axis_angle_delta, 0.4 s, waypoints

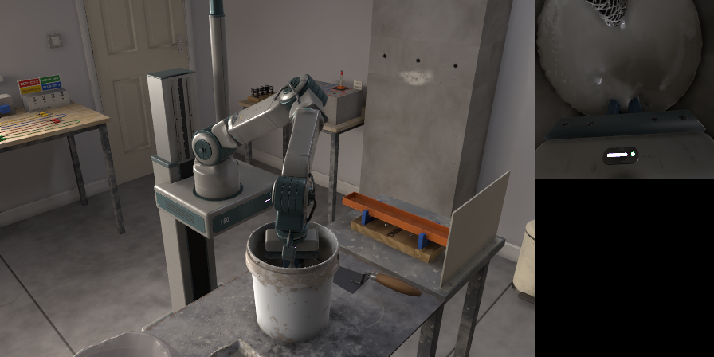R 572 -196 926, -8 9 -99, -72 -69 -1, 10. Base. Camera 1146 -819 1567, -65 63 -42, 70 71 -2

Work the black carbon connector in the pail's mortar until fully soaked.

position: 0.2 0.0 0.2; rotation: -0.34 -0.73 0.59 0.1; gripper: 0.0
base: 0.0 0.0 0.0
